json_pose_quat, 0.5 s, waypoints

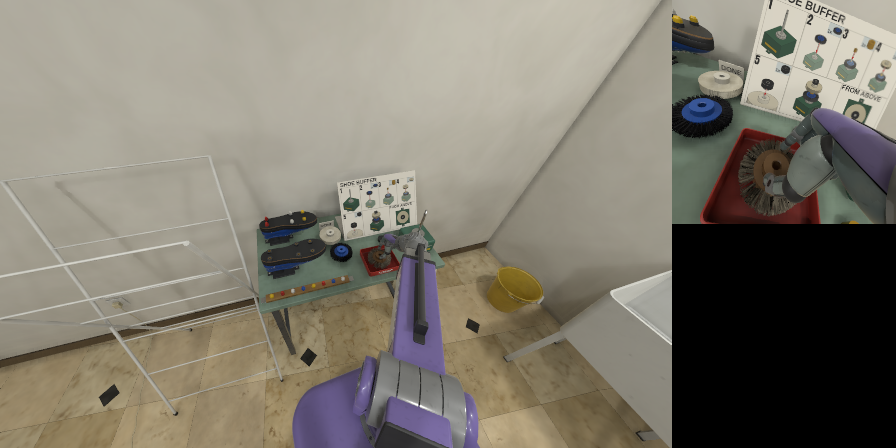R 575 -260 74, 10 33 -94, 96 -28 0, 21, tips 17 16 122, 15 70 123, 7 33 70, -8 29 65, -17 31 57. Base. Camera 33 143 881, 67 -23 -70, -33 -95 0
{"arm": {"position": [0.575, -0.260, 0.074], "rotation": [0.102, -0.788, -0.590, -0.140], "gripper": 0.021, "thumb": [0.017, 0.016, 0.122], "index": [0.015, 0.070, 0.123], "middle": [0.007, 0.033, 0.070], "ring": [-0.008, 0.029, 0.065], "little": [-0.017, 0.031, 0.057]}, "base": [0.000, 0.000, 0.000]}

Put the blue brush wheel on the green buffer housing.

{"arm": {"position": [0.613, -0.195, 0.088], "rotation": [0.101, -0.805, -0.567, -0.144], "gripper": 0.037, "thumb": [0.015, 0.009, 0.122], "index": [0.015, 0.085, 0.123], "middle": [0.007, 0.035, 0.082], "ring": [-0.008, 0.031, 0.074], "little": [-0.017, 0.032, 0.069]}}
